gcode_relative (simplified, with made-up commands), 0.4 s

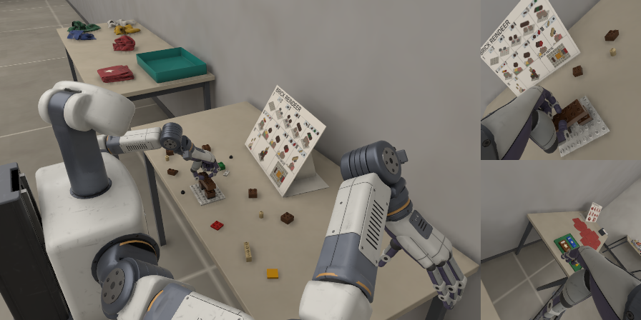R 498 -438 328, 0 0 -100, 42 -91 0, 96, tips 15 -12 123, 21 106 124, 4 106 125, -13 107 122, -28 104 102. L 448 376 63, 0 0 -100, -100 6 0, 8, tips 18 -30 107, 18 -61 109, 7 -45 63, -10 -43 56, -22 -42 51. Base. Camera 25 -700 853, 39 75 -53, 88 -48 -2

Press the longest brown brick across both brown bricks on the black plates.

T2 G91 G1 X-0.8 Y-0.3 Z-4.6 A0.1 B-0.1 C-0.2 S0.0
